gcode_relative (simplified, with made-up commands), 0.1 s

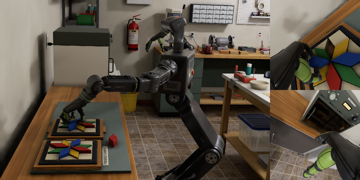R 249 -319 261, -1 0 -100, 97 26 -1, 96, tips 15 -12 123, 21 106 124, 4 106 125, -13 107 122, -28 104 102. L 326 792 57, 0 -3 -100, -92 -38 1, 18, tips 17 -24 107, 17 -69 107, 7 -45 63, -10 -43 56, -22 -42 51. Base. Camera -382 2106 615, 29 -92 -25, -95 -31 4

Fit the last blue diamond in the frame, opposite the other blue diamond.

T2 G91 G1 X0.0 Y0.0 Z-4.2 A0.0 B0.0 C0.0 S2.8
